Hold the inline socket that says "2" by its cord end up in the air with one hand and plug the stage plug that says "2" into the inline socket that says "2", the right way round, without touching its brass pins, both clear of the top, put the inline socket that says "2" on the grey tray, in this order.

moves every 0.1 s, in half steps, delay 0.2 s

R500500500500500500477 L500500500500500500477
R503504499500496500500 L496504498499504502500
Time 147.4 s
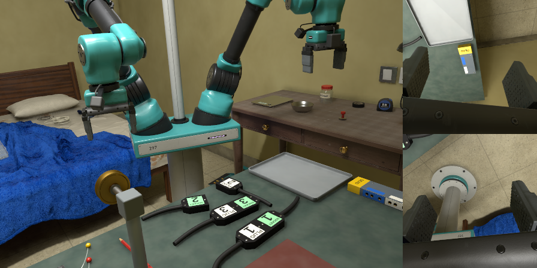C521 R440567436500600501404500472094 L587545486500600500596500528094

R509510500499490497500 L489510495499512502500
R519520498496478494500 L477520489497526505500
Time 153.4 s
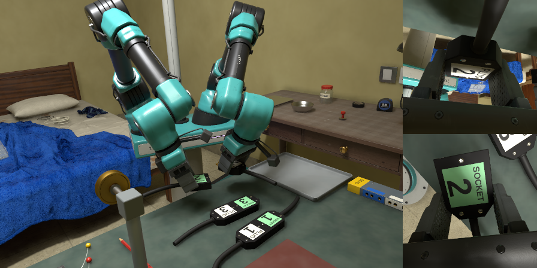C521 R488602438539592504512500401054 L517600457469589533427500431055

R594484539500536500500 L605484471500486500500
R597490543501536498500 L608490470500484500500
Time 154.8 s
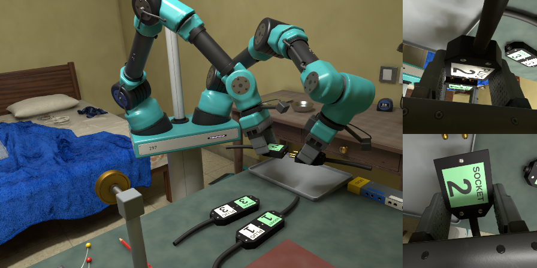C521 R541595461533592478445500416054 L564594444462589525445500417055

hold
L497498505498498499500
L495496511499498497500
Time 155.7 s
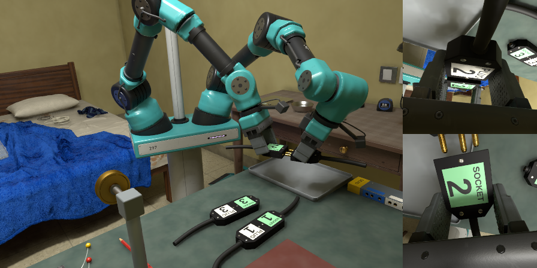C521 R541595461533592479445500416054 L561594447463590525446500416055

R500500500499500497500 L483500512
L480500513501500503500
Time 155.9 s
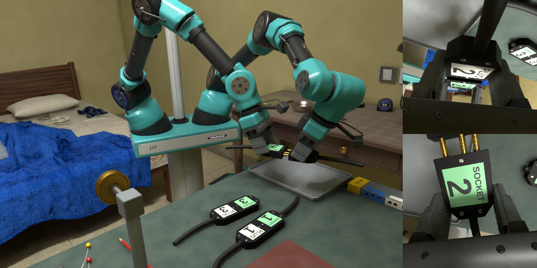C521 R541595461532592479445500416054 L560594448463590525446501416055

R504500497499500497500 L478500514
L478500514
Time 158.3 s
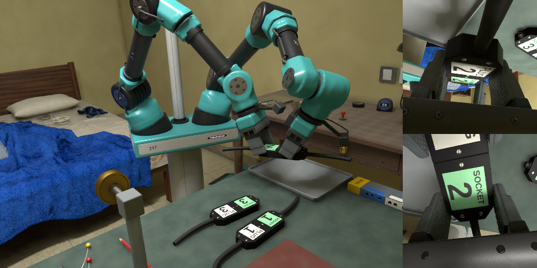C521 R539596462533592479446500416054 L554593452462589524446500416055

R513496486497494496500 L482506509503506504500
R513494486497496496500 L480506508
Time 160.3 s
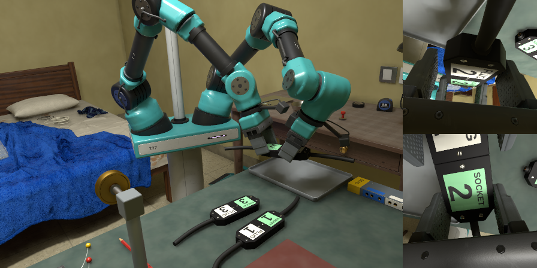C521 R541595461533592479445500416054 L555594451463590524445500416083

L527456491
R500498500500502500500 L544444492
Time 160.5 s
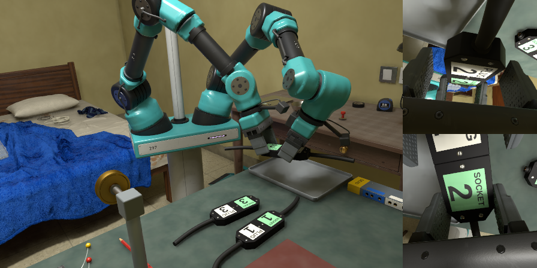C521 R541595461533592479445500416054 L555592451463590524445500416085

R504500502500506500500 L561450503
R510504503498514499500 L572464513
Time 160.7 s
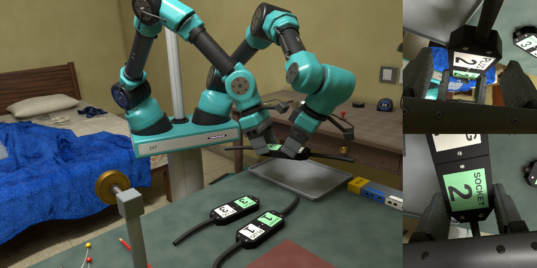C521 R541595461533592479445500416054 L559586450463590524445500416085

R519508507498524499500 L583472522
R529512510501532498500 L590478526
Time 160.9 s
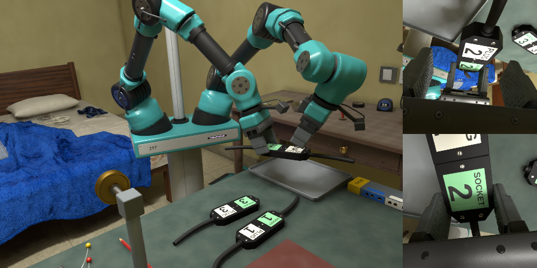C521 R541595461532592478442500418054 L566581451463590524445500416085

R536514513501534498500 L583480525
R540514513500536500500 L572484522
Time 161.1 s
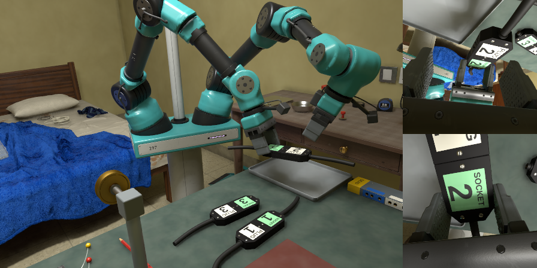C521 R544596462529592474434500425054 L576578453463590524445500416085

R541516516500538500500 L552486517
R541518516498538499500 L533492510
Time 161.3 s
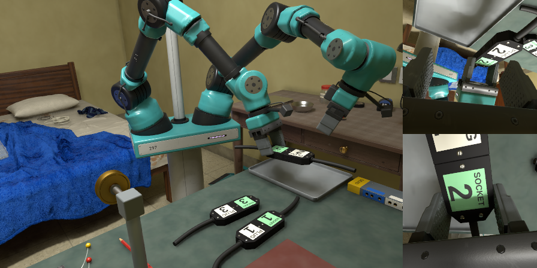C521 R548598463526592471425500434054 L584576456463590524446500416085

R541516516498536499500 L513496504
R542516514500536500500
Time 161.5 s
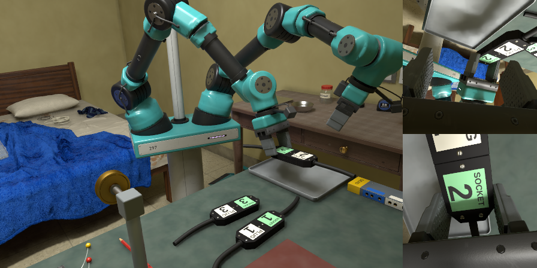C521 R552600465521592468416500446054 L589575457463590524446500416085

R542516514500536500500 L500500500
R541518516498536499500
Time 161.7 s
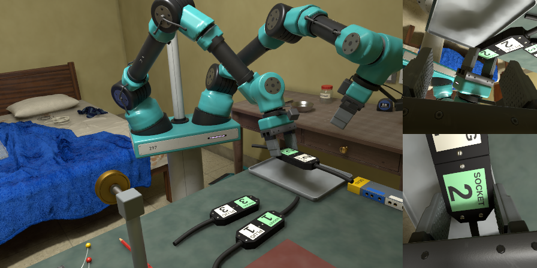C521 R557602466516592465409500458054 L590575458463590524445500416085

R541518516498538499500
R538520514501536498500
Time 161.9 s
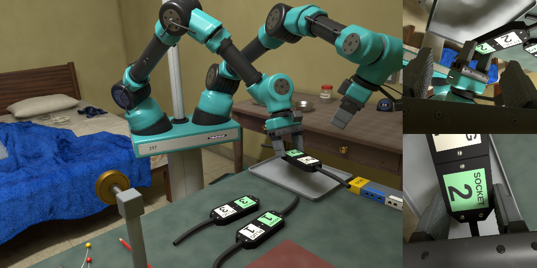C521 R561604468511592463404500471054 L590575458463590524445500416085

R530530512500532500500
R522540511498528499500
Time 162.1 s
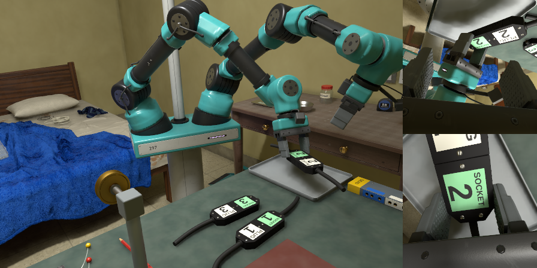C521 R566606469506592462401500485054 L590575458463590524445500416085

R513548506498518499500
R506550501500508500500
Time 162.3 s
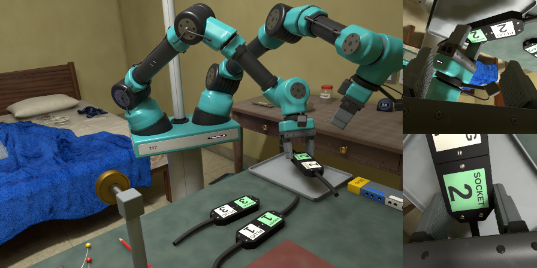C521 R568610471501592461400500497054 L590575458463590524445500416085

R503540499
R500526500
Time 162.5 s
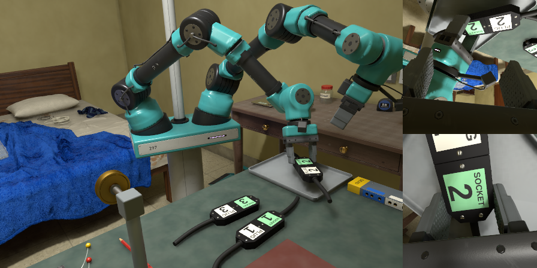C521 R569614471499592461400500502054 L590575458463590524445500416085

R500510500498500499500
hold
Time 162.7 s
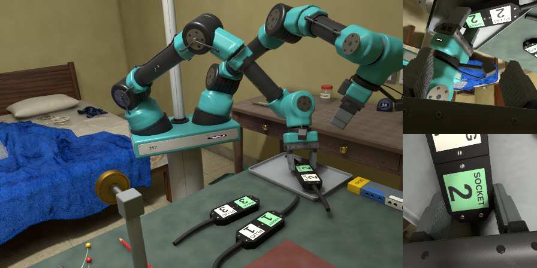C521 R570619471499592462400500503054 L590575458463590524445500416085

hold
R499502502500500500525
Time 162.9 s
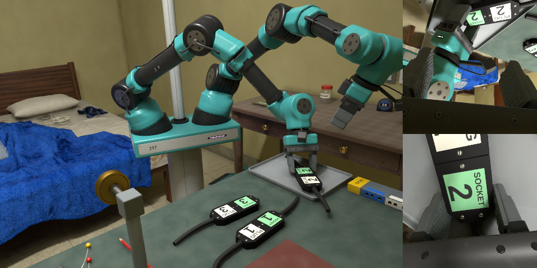C521 R570620471499592461400500503054 L590575458463590524445500416085

hold
R500500500
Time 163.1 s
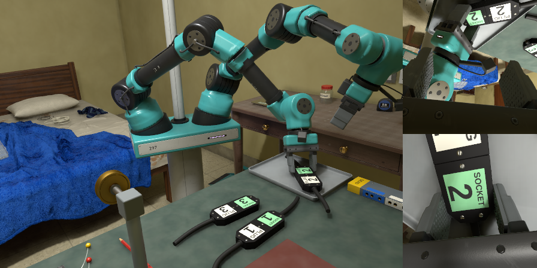C521 R570620471499592461400500503055 L590575458463590524445500416085

hold
hold
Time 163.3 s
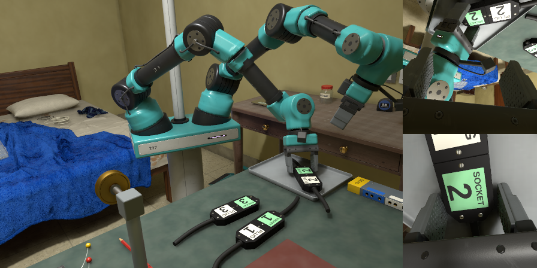C521 R570620471499592461400500503073 L590575458463590524445500416085

hold
hold
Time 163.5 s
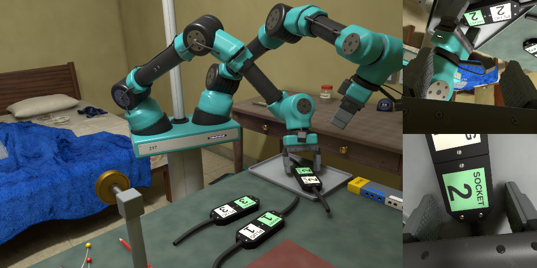C521 R570620471499592461400500503079 L590575458463590524445500416085

R500498500
R500494500
R500486500
R500476500
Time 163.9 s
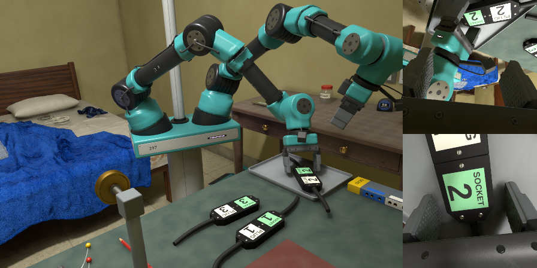C521 R570620471499592461400500503079 L590575458463590524445500416085

R500452500
R500432500
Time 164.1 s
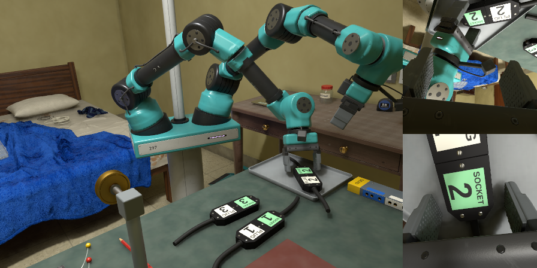C521 R570618471499592461400500503079 L590575458463590524445500416085

R500422500
R500426500
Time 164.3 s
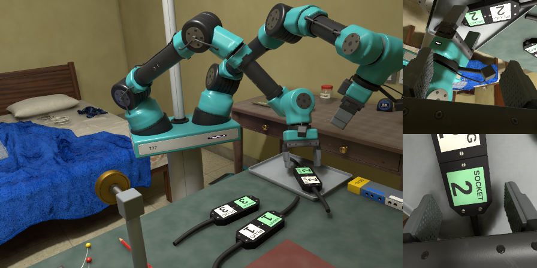C521 R570612471499592461400500503079 L590575458463590524445500416085

R500444500
R500464500
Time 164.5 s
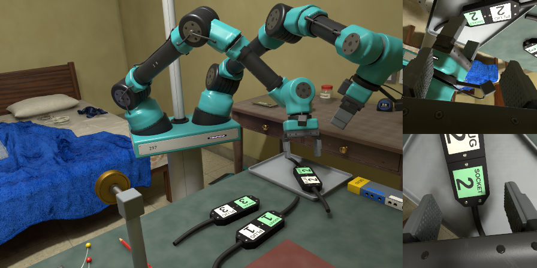C521 R570604471499592461400500503079 L590575458463590524445500416085

R500484500
hold
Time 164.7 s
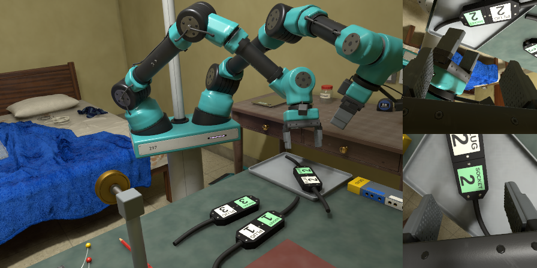C521 R570598471499592461400500503079 L590575458463590524445500416085

hold
hold
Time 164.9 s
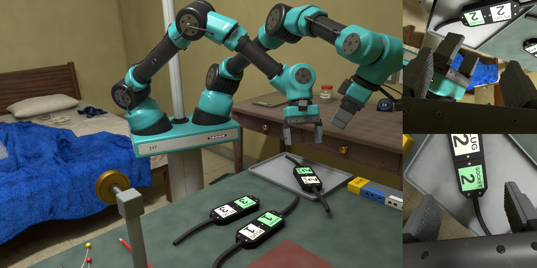C521 R570597471499592461400500503079 L590575458463590524445500416085

hold
hold
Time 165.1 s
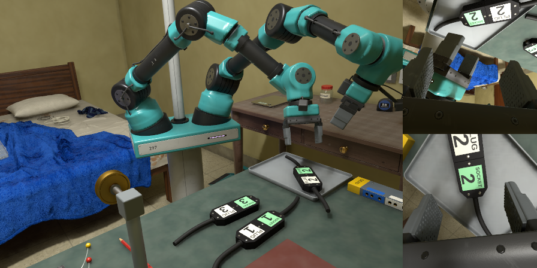C521 R570597471499592461400500503079 L590575458463590524445500416085

hold
hold
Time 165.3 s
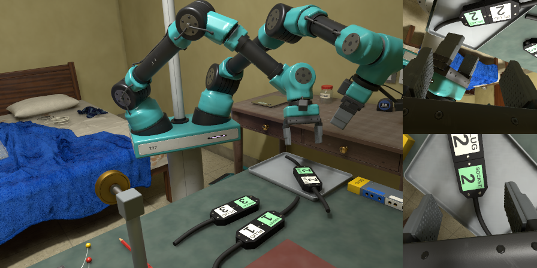C521 R570597471499592461400500503079 L590575458463590524445500416085

hold
hold
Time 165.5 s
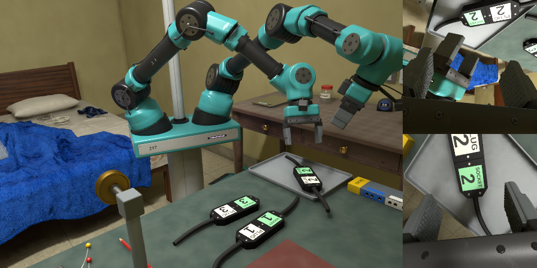C521 R570597471499592461400500503079 L590575458463590524445500416085

hold
hold
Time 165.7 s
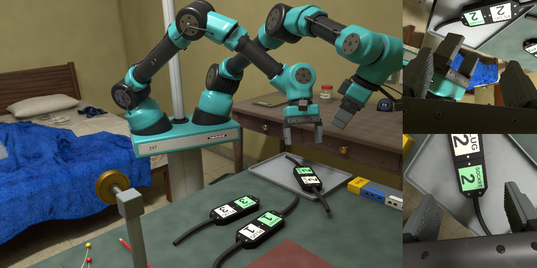C521 R570597471499592461400500503079 L590575458463590524445500416085

done
